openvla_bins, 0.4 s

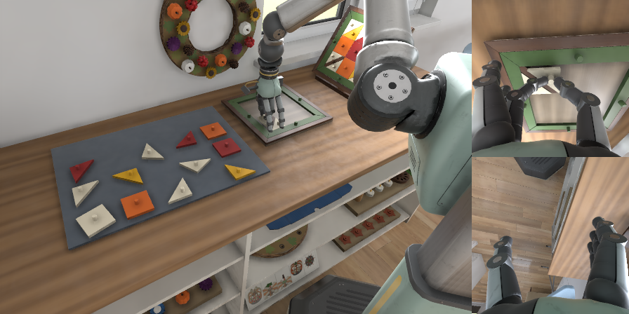R 729 -205 861, -3 75 66, -75 -45 49, 126, tips 0 -75 145, 23 74 147, 0 74 147, -23 74 147. L 101 -150 1066, -2 74 67, -41 -62 67, 7, tips 0 14 144, 23 -82 143, 0 -10 146, -23 -78 145. Base. Camera 646, 3 -74 -67

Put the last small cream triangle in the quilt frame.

128 128 128 128 128 128 255 128 128 128 128 128 128 128 128 128 128 128 128 128 135 132 128 128 128 0 128 132 130 128 128 128 128 121 132 128 128 128 128 128 128
